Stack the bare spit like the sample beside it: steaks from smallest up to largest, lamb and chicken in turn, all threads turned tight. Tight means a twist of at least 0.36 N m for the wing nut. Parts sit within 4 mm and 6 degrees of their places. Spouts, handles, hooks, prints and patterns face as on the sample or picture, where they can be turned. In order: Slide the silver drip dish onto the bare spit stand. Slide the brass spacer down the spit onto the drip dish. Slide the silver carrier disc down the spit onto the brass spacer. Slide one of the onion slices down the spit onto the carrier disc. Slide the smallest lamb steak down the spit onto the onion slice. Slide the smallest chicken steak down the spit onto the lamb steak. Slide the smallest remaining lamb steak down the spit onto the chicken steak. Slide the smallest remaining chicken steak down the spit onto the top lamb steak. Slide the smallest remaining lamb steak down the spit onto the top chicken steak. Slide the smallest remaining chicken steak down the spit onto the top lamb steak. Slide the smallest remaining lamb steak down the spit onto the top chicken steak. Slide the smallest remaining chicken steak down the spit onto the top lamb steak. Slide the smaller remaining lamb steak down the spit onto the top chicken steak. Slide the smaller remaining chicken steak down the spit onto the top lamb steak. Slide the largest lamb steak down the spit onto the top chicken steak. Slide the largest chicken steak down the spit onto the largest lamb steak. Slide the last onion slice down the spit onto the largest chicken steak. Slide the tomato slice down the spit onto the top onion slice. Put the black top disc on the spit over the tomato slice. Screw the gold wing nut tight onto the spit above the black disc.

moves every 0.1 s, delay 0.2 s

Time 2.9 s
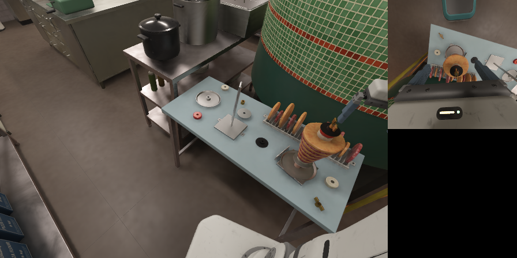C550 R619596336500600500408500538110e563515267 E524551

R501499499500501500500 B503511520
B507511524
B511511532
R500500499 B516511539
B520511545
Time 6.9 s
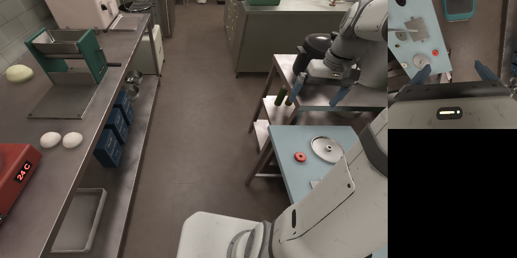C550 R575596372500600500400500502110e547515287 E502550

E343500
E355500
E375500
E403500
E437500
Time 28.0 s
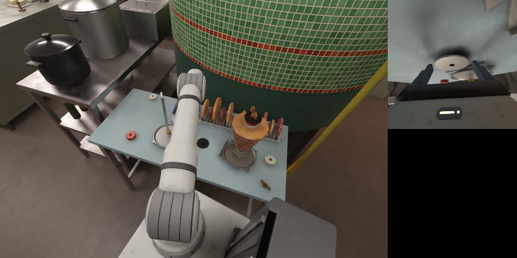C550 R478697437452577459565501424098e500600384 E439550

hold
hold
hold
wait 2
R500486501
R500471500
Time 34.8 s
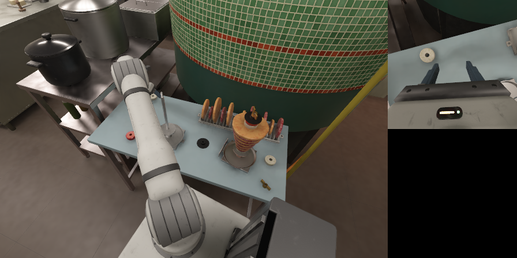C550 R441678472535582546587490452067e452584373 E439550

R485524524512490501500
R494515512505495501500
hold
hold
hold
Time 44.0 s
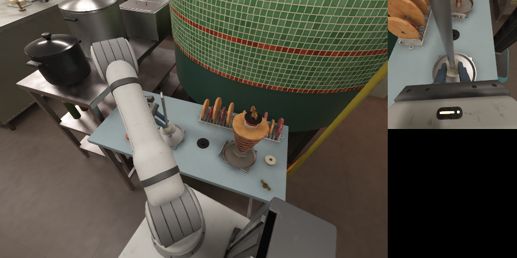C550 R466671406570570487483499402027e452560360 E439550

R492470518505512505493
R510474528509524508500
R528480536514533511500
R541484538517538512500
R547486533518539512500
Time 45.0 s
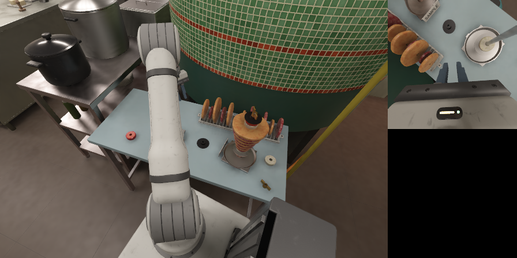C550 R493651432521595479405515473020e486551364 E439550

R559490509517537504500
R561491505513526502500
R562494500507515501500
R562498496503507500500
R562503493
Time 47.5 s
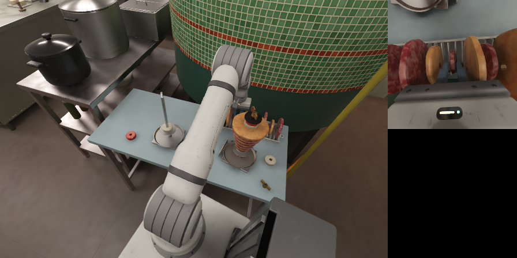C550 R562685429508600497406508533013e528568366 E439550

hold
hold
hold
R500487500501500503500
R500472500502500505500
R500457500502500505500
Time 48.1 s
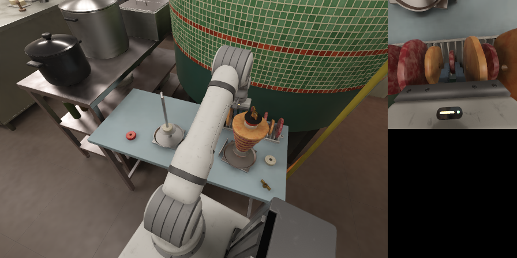C550 R562683429506600497406507533013e528567365 E439550

R498450499502500504500
R494443498501500503500
R489439494
R478441490
R467446485
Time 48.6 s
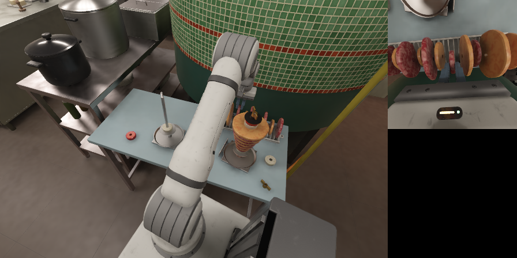C550 R560660428500600500406500533013e525551356 E439550

R459452482499498497500
R455458479497495492500
R452464478494490483500
R451468479493486474500
R449470481494483469500
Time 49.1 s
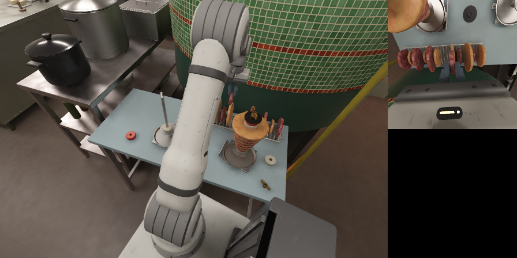C550 R541634419508600498404509528013e507532341 E439550

R448472482495482468500
R447475484497482467500
R446478486499483467500
R443480489502483467500
R441482491504482467500
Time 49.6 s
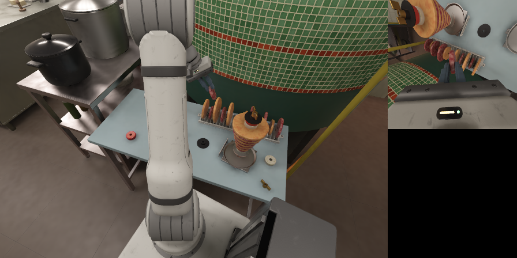C550 R514619409562578502422562497013e484524330 E439550

R439486493506482468500
R438491494508482469500
R437499496511483469500
R439506497512484471500
R452514497509488479500
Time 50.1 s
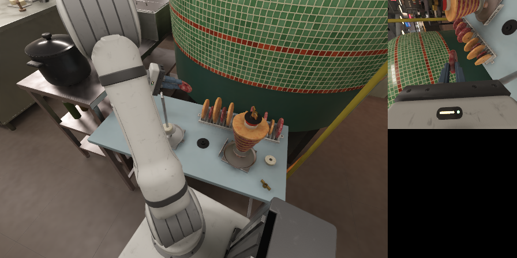C550 R482611404590529534473596489013e460529331 E439550

R469517496505493488500
R486512498502497495500
R496505500501499499500
hold
hold
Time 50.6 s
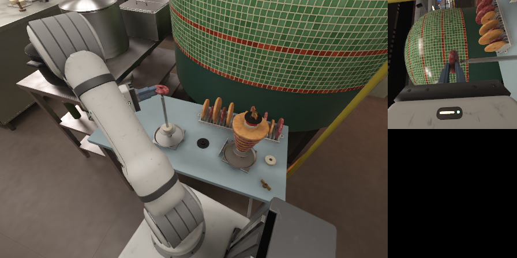C550 R463617403587499549501600499013e445540336 E439550

hold
hold
R501505499
R501512499
R500517500
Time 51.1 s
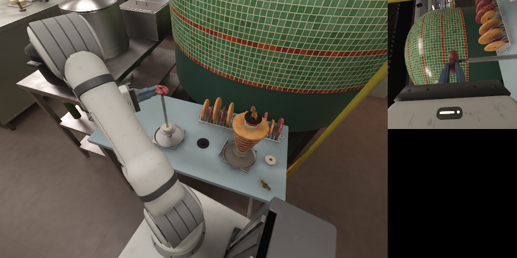C550 R463618403587500549501600499013e445540337 E439550

R500519500
R500520500
R500519500500500500509
R500512500
hold
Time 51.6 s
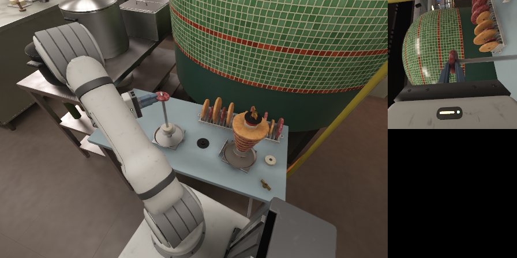C550 R463627403587499549501600500013e441546341 E439550

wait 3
R500500500
hold
hold
R489499494
R480497489497500499500
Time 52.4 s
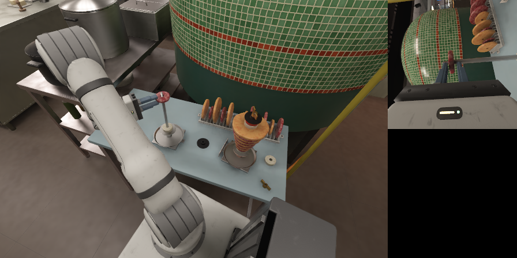C550 R463629403587500549501600499022e441547342 E439550

R482489489485501493500
R491480494472503487500
R500478499464504484500
R504482501460504483497
R507485503458504481500
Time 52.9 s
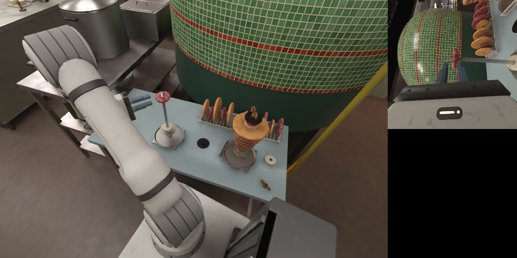C550 R457622399589503546515592465022e440543336 E439550

R509486504458503481500
R512488506458503481500
R514491507458503481500
R519497511461504482500
R522503513467503485500
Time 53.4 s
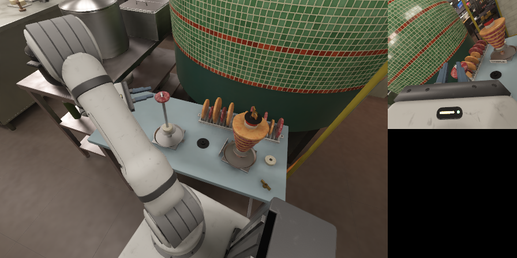C550 R462616401592504538533541415019e445540337 E439550

R520513512480502491500
R514521508
R507521504
R502518501
R500520499
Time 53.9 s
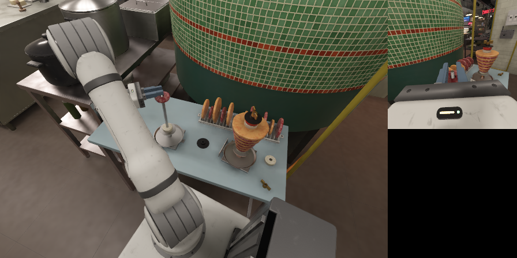C550 R471621406594501533533499406019e446546345 E439550

R500527499
R500541500
R500551499
R500556499
R500558500
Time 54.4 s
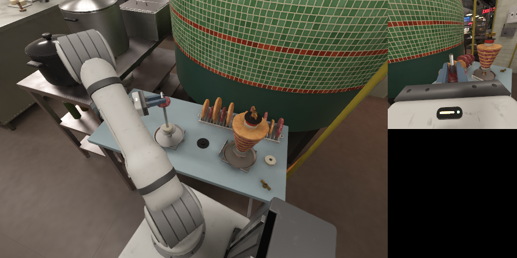C550 R471635407594500533533500406019e441557352 E439550

R500558500
R500557499
R500549499
R500538499
R501528499
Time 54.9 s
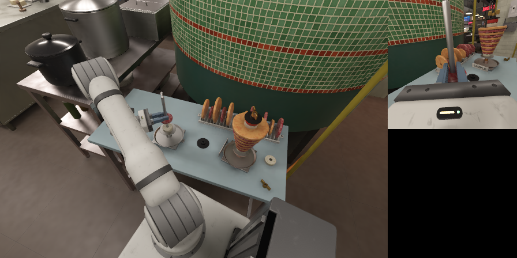C550 R470663407594500533533499406019e435579361 E439550

R500520499
R500512499
hold
hold
R492502496
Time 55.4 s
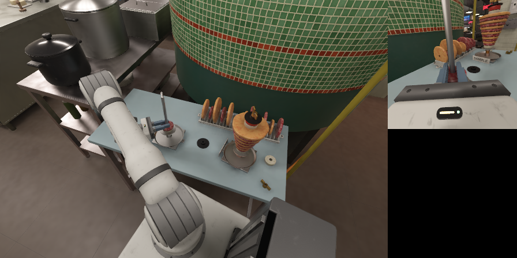C550 R470671407594500533533500406019e433585363 E439550

R483497493
R477486487
R480473484
R494459479
R507450475
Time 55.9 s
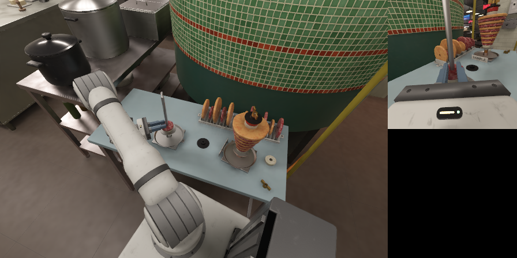C550 R464668403594501533533499406019e430579357 E439550

R519446475500500500500
R527448478
R535451483
R541455486
R547460490501502501500
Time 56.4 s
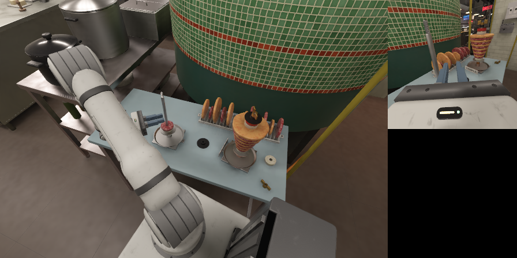C550 R474639390594502534534499406019e439552346 E439550

R551465493503505502500
R555472496508512507500
R558479498513519512500
R560486502517524515500
R560492505518526517500
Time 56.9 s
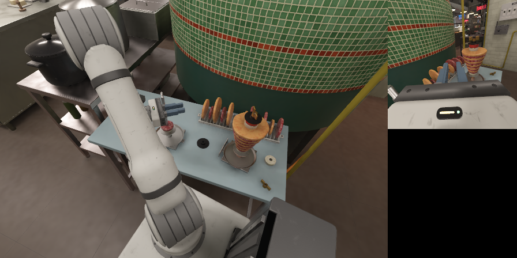C550 R498623387597507523522509403019e462534340 E439550

R559498508519527518500
R558503511520528518500
R557509514519528518500
R555514517519527518500
R553518520519527517500
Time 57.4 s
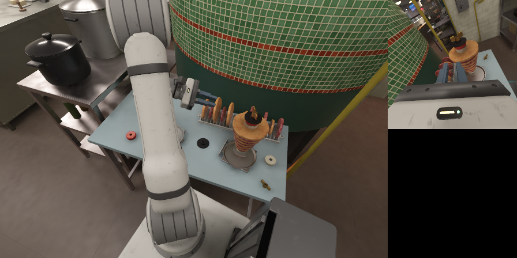C550 R530622390591537482467539414019e486530342 E439550

R551520522520527517500
R549523523520527518500
R548526524520527518500
R546529526519527518500
R544531528519527518500
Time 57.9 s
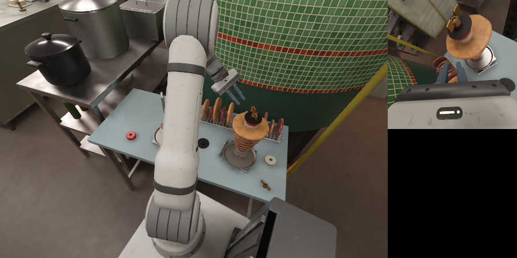C550 R557632401557573463419543460019e508539350 E439550

R541534528520527518500
R539536529520526517500
R537540528517523515500
R533542525513519512500
R523539517509512508500
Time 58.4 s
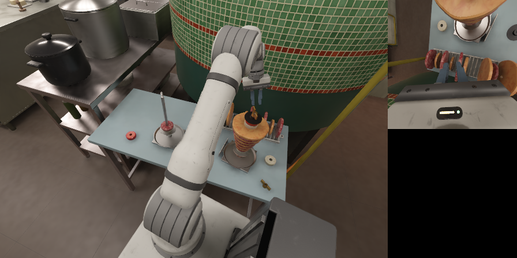C550 R579649417513596475403517517019e533559358 E439550

R512532508
R503519503501501501500
hold
hold
hold
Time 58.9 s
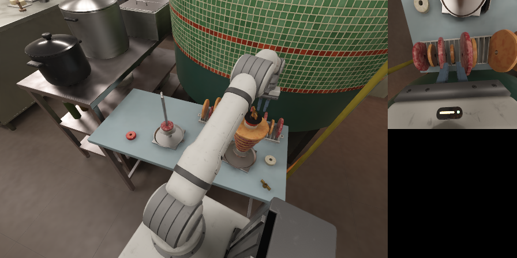C550 R588665423500599485406505533019e541572361 E439550

hold
hold
R499512498500500498500
R499526496499500496500
R499535494
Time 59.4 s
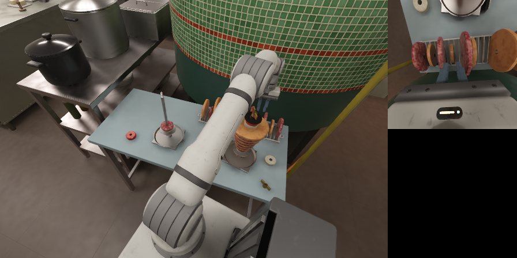C550 R588665423500599485406505533019e541572361 E439550

R500536494
R501529495
R501519497500500500492
R501509499
R500503499
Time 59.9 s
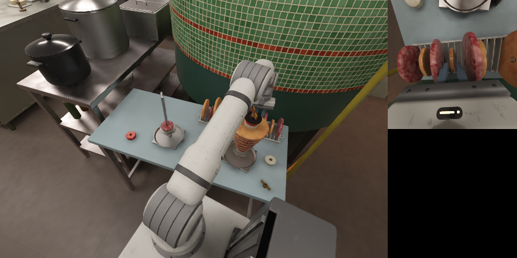C550 R588682421503599484406508533019e542578363 E439550

R500501499
hold
hold
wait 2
R499488500500500502500
R498473500501500503500
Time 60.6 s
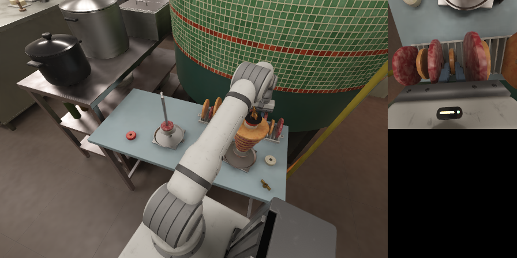C550 R588683420503599484406508533013e543578363 E439550

R498457501502500503500
R498450500
R496443500500500501500
R492438498
R483437495
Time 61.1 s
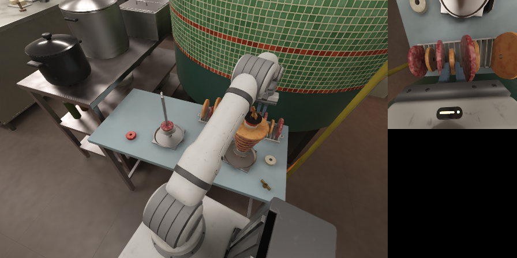C550 R587664420500599485406504533013e540566358 E439550

R474440491
R465446488
R457453487
R450461486500498498500
R446467485501496494500
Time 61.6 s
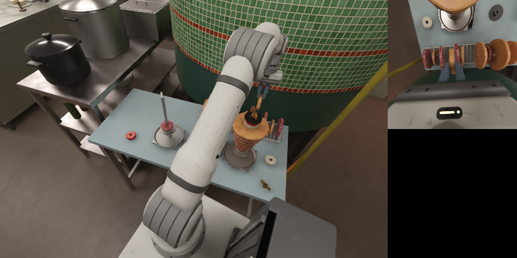C550 R574634416499599486406504533013e528545348 E439550

R445472485502493485500
R445477486503489477500
R444482488504486473500
R443485489504486472500
R443487491504486472500
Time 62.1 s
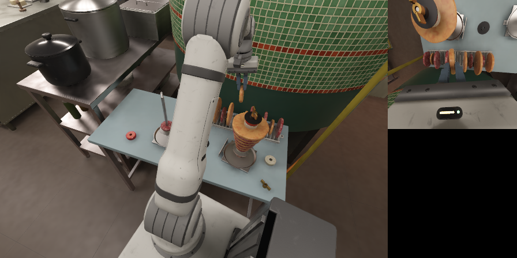C550 R546618408527596491406528521013e503524330 E439550

R442489492504485471500
R441491493504485471500
R440493494504485471500
R439495496505486471500
R437497498505486471500
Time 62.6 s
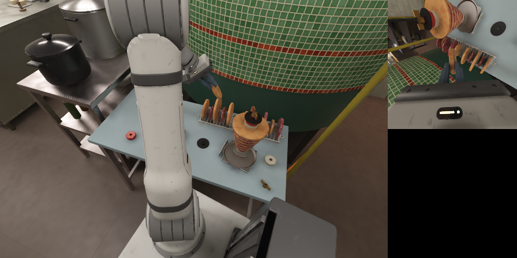C550 R516612403572569512431572502013e483520321 E439550

R436499499504485471500
R436501500504485472500
R436505500504486473500
R438508501504488474500
R450513501503491482500
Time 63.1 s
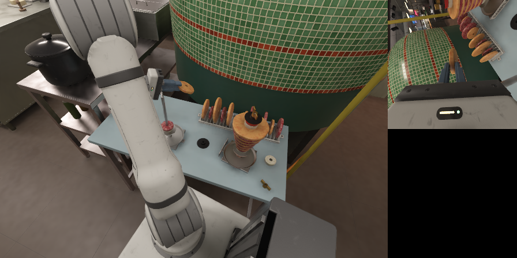C550 R482611402589522539477597497013e459530330 E439550

R466515500501495490500
R485509499
R496503500500500499500
hold
hold
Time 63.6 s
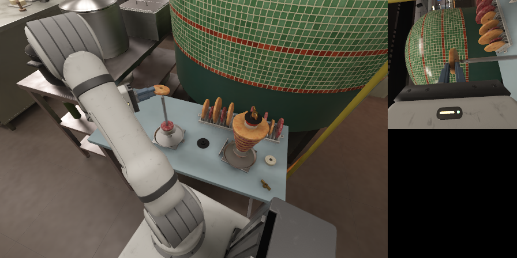C550 R462617402587499549501600499013e445540335 E439550

hold
hold
R500506500
R500513500
R500518500
R501519500
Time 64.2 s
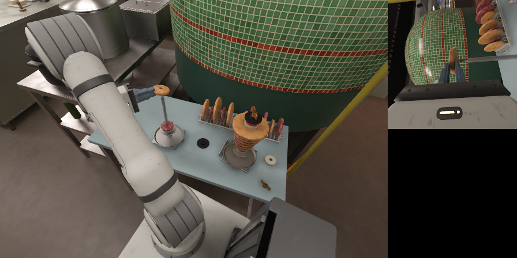C550 R462618402587500549501600499013e444541337 E439550

R501519500
R500518500500500500509
R500512500
R500505500
hold
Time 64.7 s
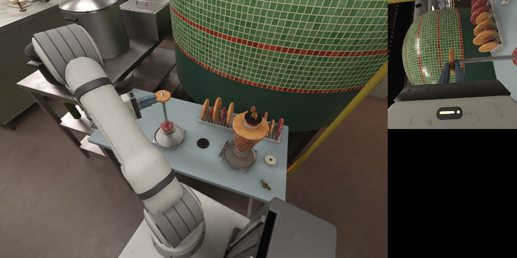C550 R463628402587499549501600499017e440547341 E439550

hold
R500500500
hold
hold
hold
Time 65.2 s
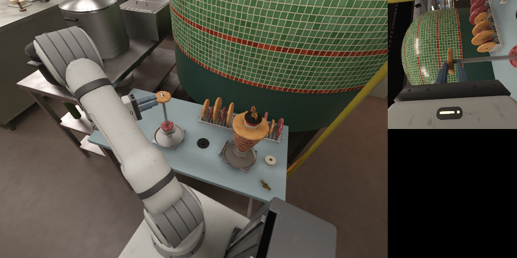C550 R463629402587500549501600499022e440547341 E439550

R490499494
R480496489498500499500
R482488489485501493500
R492480494471503487500
R501478499463504484500
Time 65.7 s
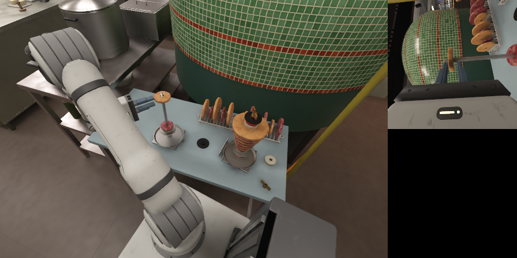C550 R457627399587500549503600496022e438546338 E439550

R504481502460504482497
R507484503458503481500
R510486505458503481500
R513488506458504481500
R515492509458504481500
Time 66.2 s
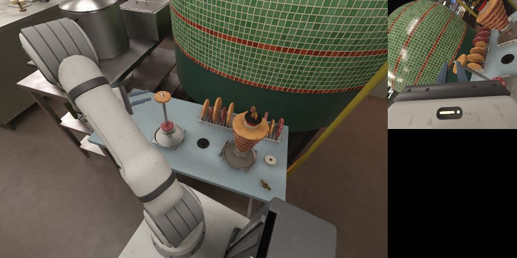C550 R459618399591504542528568432019e443540335 E439550

R520498512461503483500
R523504514468503486500
R520514512481502491500
R514522508
R507521504
